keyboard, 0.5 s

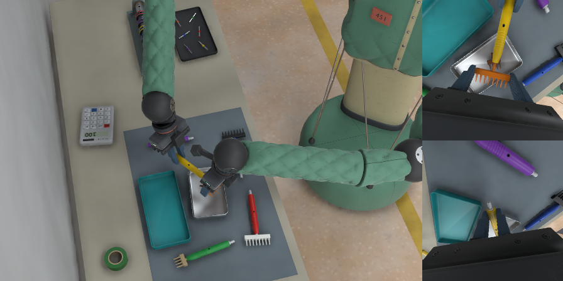R -129 1492 954, 20 97 -16, 65 0 76, 17. L -26 1491 866, -22 96 18, 65 1 76, 71. Camera 1555, -2 83 56, 100 2 0

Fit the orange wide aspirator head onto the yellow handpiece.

R> x17 L> a4 w3 x10
